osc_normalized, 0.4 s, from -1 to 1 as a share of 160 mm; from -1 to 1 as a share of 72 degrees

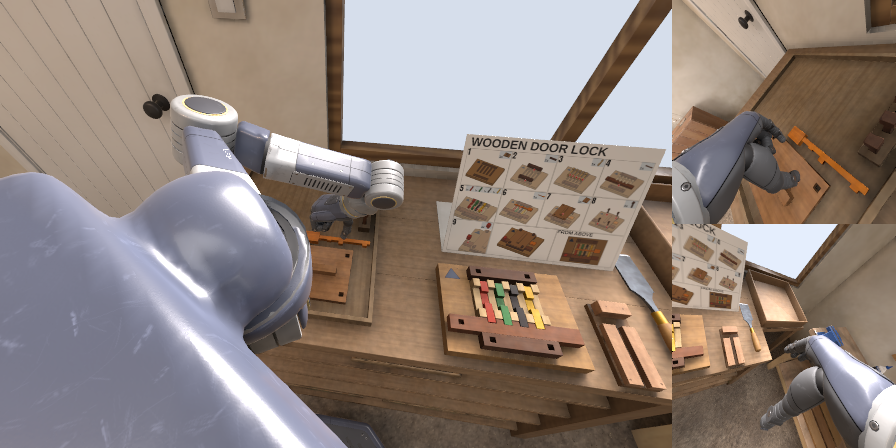R 530 -239 330, 0 0 -100, 100 0 0, 96, tips 15 -12 123, 21 106 124, 4 106 125, -13 107 122, -28 104 102. L 336 433 98, -1 2 -100, 40 -92 -2, 32, tips 15 -14 125, 15 -79 125, 6 -44 74, -10 -40 66, -21 -39 60. Base. Head 54 49. Camera 79 63 643, 38 53 -76, 81 -59 0

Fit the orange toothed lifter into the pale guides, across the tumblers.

[-0.001, 0.005, 0.002, 0.000, 0.000, 0.000, -1.00, 0.000, 0.000, 0.000, 0.000, 0.000, 0.000, 0.000, 0.000, 0.000, 0.000, 0.000, 0.000, 0.000, 0.000, 0.000, -0.157, 0.312, -0.194, 0.001, -0.002, 0.260, 0.34, 0.000, 0.000, 0.000, 0.000, 0.000, 0.000, 0.000, 0.000, 0.000, 0.000, 0.000, 0.000, 0.000, 0.000, 0.000, 0.000, 0.000, 0.000, 0.000, 0.000]
